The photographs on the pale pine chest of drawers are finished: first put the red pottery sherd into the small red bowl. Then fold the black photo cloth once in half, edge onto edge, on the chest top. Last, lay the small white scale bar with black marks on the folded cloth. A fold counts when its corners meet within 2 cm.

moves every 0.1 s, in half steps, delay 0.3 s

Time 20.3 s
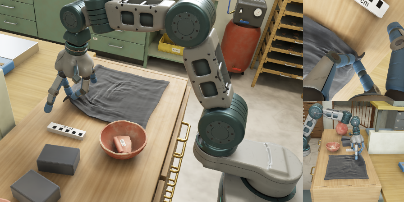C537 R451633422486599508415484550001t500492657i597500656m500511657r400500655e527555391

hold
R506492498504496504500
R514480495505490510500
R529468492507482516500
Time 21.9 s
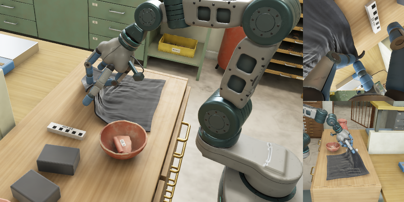C537 R472618417443582498418443500000t500492657i597500656m500512658r403500656e568547384

R539508492495468516500
R536512494493468516500m500462471
R536514494491470515500
R537518492491470515500
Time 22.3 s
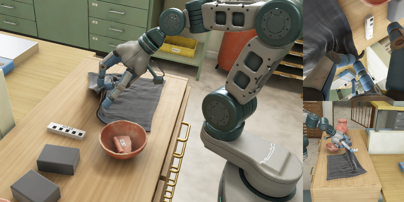C537 R479618415434574486427433485000t500493657i597500656m500512658r403500656e574548386

R537520492491468515500
R534522494491468515500
R530522494493470516500
R531528492493472514500
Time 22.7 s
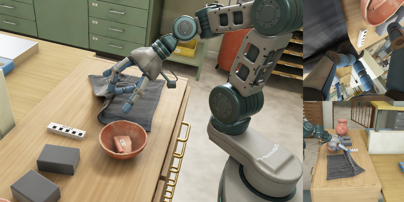C537 R487621413431565467441424474000t500493656i597500656m500512658r403500656e575547396

R533532492493476512500
R531534492495486508500
R527534492e516506537
R525534492e530506538
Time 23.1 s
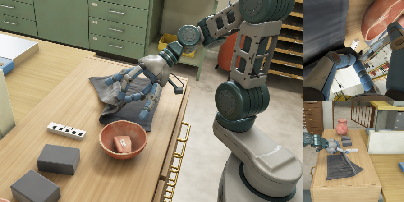C537 R494627411434555449456416467000t500493656i597500656m500512658r403500656e572547413

R526534496e528506538
R522534495e518508531
R514526495e511506521
R506512498e505502508
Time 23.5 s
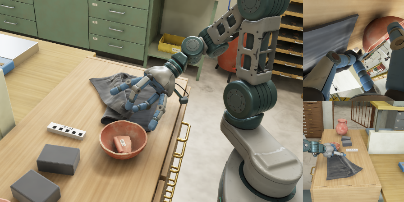C537 R500634410435552446459415467000t500493656i597500656m500512658r403500656e574549423

R502502502502500500500e502498502
hold
R500500500
Rt500522485i501500500m500463472r499500500
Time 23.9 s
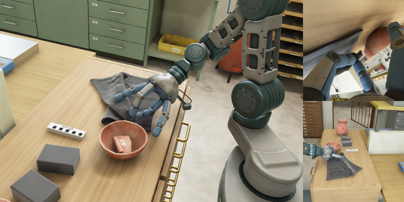C537 R502638409435553446459415467000t500493656i597500656m500512658r403500656e577550428

Rt500512491i509500496m500475483r490500495
Rt500496499i520500488m500495495r482500490
Rt500487501i518500489m500508499r480500488
Rt500486502i514500490m500510500r483500488
Rt500487502i511500491m500511501r489500491
